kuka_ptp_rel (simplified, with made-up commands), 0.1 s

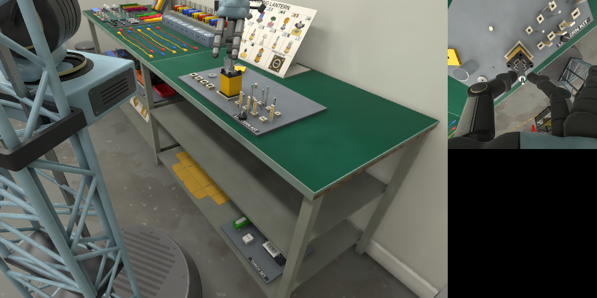R joints 64 45 60 113 -48 57 -168, 599 -204 983, -8 -1 -100, -98 -16 8, 19, tips 0 -22 176, 30 125 157, 0 20 178, -30 125 157. Torso joints 536. Camera -335 -523 1288, 75 27 -60, 36 -93 2

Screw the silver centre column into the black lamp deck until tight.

PTP_REL {A1 0.00, A2 0.04, A3 -0.01, A4 -0.06, A5 0.00, A6 0.02, A7 -0.05}
GRIP(12.3)
SET_thumb({thumb_x 0.0, thumb_y 1.3, thumb_z 0.0})
SET_middle({middle_x 0.0, middle_y -1.4, middle_z 0.0})
